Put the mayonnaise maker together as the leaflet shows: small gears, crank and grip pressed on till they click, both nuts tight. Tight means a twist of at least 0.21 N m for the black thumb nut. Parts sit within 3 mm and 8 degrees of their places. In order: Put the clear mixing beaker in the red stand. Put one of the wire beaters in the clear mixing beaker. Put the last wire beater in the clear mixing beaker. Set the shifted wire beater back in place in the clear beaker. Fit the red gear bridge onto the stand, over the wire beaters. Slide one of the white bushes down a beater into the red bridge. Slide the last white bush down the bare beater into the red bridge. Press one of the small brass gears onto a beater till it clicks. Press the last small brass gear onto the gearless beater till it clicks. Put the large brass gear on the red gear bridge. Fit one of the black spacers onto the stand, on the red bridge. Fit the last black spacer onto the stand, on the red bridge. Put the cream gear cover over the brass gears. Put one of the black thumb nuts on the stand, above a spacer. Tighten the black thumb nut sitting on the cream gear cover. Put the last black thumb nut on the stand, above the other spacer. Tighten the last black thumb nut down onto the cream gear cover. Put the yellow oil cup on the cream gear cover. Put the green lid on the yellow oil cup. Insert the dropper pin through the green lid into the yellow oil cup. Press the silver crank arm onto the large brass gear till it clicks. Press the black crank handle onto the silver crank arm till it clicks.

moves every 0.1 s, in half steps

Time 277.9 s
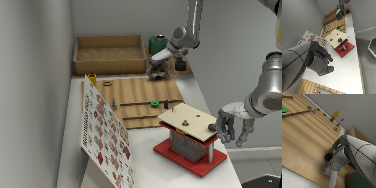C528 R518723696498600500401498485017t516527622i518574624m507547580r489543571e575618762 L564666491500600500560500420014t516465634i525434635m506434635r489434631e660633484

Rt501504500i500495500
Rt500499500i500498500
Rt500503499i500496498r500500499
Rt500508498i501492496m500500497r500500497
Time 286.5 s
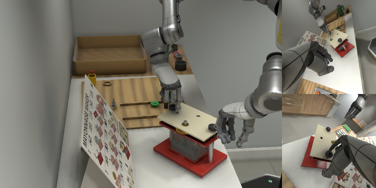C528 R524685572500600500544500410050t511505633i516597635m507547580r489544571e535605673 L564666490500600500560500420014t516465634i525434635m506434635r489434631e660633484

hold
hold
hold
R487496511
R475496518
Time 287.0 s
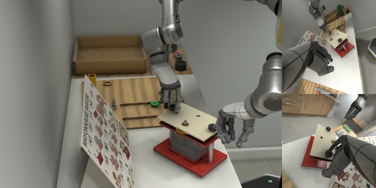C528 R523685573500600500544500410050t511505633i516597635m507547580r489544571e535606673 L564666490500600500560500420014t516465634i525434635m506434635r489434631e660633484

R472498524
R476498524i500496501
R482498529i500492501
R493498535i501489502
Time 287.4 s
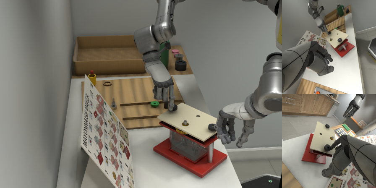C528 R518685576500600499544500410054t511505633i514605634m507547580r489544571e535608676 L564666490500600500560500420014t516465634i525434635m506434635r489434631e660633484

R510500537i502487502
R523500534i504488502e500490518
R535500523i505492501e500492509
R537496506i503500500e499496497
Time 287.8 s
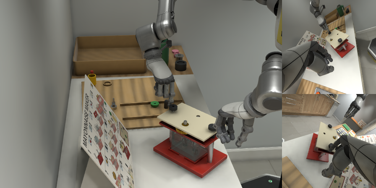C528 R521685582500600499543499410047t511505633i517591636m507547580r489544571e535605682 L563665491500600500560500420014t516465634i525434635m506434635r489434631e660633484

R531498492i500504500
R523500483i499506500
R512500477501500498500
R502498474i498508499
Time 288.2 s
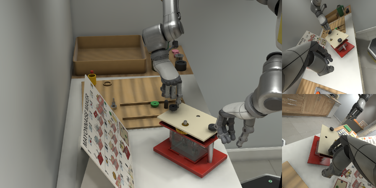C528 R526685579500600500544500410047t511505633i518591636m507547580r489544571e535604680 L564666490500600500560500420014t516465634i525434635m506434635r489434631e660633484

R493498474i497509499
R483498477i496508498
R473498486i496503499
R471500499i497499499
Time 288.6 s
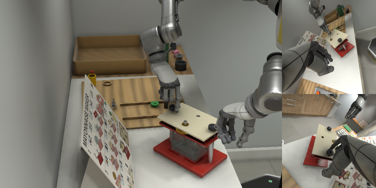C528 R523685574501600501544500410053t511505633i515602634m507547580r489544571e535607675 L564666490500600500560500420014t516465634i525434635m506434635r489434631e660633484

R474498511i499497500
R480498521i500496500e500502500
R488498528i501494501e501500512
R497498532i502492502
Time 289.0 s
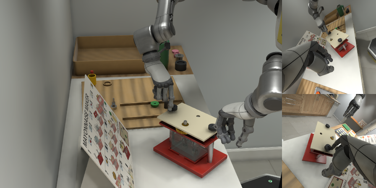C528 R518685577500600500543500410054t511505633i512604633m507547580r489544571e535607676 L564666490500600500560500420014t516465634i525434635m506434635r489434631e660633484

R509498534i503490502
R521500533i504488502
R537500524i505491502
R545500510
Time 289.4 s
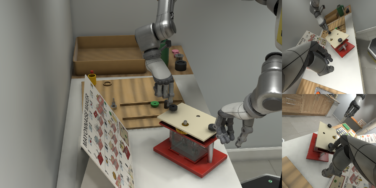C528 R520685582501600500542500409047t511505633i516591636m507547580r489544571e535605682 L563666491500600500560500420014t516465634i525434635m506434635r489434631e660633484

R535498494i503501500
R523500483i501503500
R510500476i499505499e501502469
R502500474
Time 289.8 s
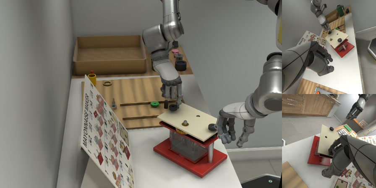C528 R526685579501600500544500410047t511505633i519591636m507547580r489544571e535605680 L564666490500600500560500420014t516465634i525434635m506434635r489434631e660633484

R492498476i497507499
R483498480i497508499
R472498488i496504499
R470498498i496500500
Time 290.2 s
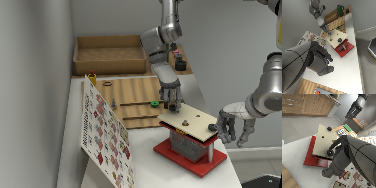C528 R523685574501600500544500410053t511505633i517602635m507547580r489544571e535607675 L564666490500600500560500420014t516465634i525434635m506434635r489434631e660633484

R472498510i497496500
R478498520i498494501
R487498529i500493501
R497498532i502492501
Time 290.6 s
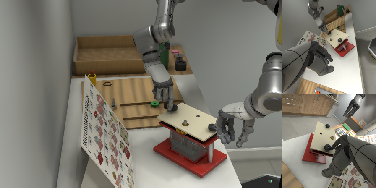C528 R518685576501600500544500410053t511505633i513603634m507547580r489544571e535608676 L564666490500600500560500420014t516465634i525434635m506434635r489434631e660633484

R509498534i503490502e498494517
R524500533i504490502
R535500523
R538500509i504500500
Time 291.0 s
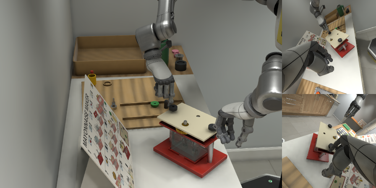C528 R519685582501600500543500410048t511505633i515592636m507547580r489544571e535605682 L563666490500600500560500420014t516465634i525434635m506434635r489434631e660633484

R532498494i502502500
R523500483i501503500
R513500475i500504500
R503498472i498508499
